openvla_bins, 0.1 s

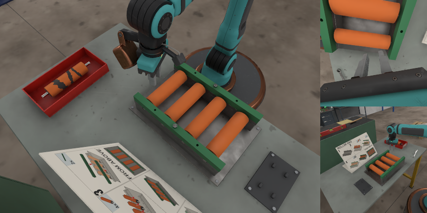R -16 -92 650, 2 51 86, -39 80 -46, 26. Camera 650, -2 -50 -86

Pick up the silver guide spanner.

122 115 136 128 111 99 60
